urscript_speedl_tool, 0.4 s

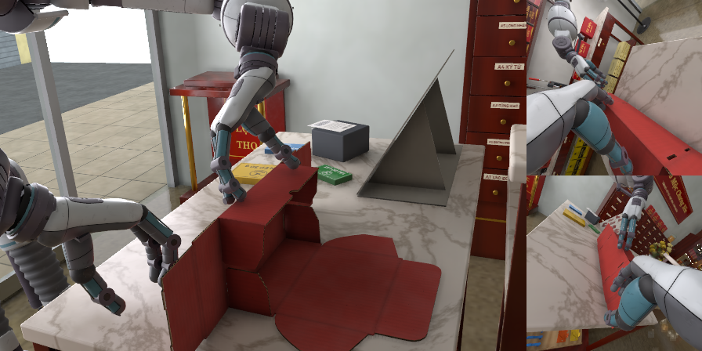R -189 375 591, 25 97 5, 73 -23 64, 45, tips 22 25 153, 30 90 155, 6 91 155. L -20 310 802, 37 89 -27, 71 -9 70, 119, tips 22 14 152, 30 -130 153, 1 -128 153. Base. Camera 482, -2 36 93, 100 6 0

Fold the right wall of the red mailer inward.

speedl(in_tool([-0.020, 0.019, -0.002, 0.00, -0.01, 0.04]), a=5) # right
rq_move(159) # right
set_thumb([0.000, 0.000, 0.000]) # right
set_index([0.000, 0.000, 0.000]) # right
set_middle([0.000, 0.000, 0.000]) # right
speedl(in_tool([0.001, 0.000, 0.003, -0.03, 0.00, 0.01]), a=5) # left
rq_move(0) # left
set_thumb([0.000, 0.000, 0.000]) # left
set_index([0.000, 0.000, 0.000]) # left
set_middle([0.005, -0.006, -0.001]) # left
set_base([0.000, 0.000, 0.000])
